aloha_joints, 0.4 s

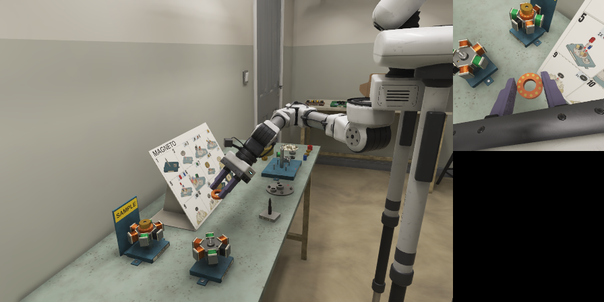R joints 49 91 -89 138 -126 59 41, 655 227 146, 51 51 -69, 81 -56 18, 41. Torso joints 615. Base. Camera 295 989 551, 37 -87 -31, -92 -38 -4
[0.848, 1.581, -1.559, 2.417, -2.193, 1.033, 0.709, 0.37, 0.615, 0.000, 0.000, 0.000]

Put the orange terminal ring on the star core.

[0.559, 1.564, -1.523, 2.403, -2.270, 1.177, 0.946, 0.28, 0.607, 0.000, 0.000, 0.000]
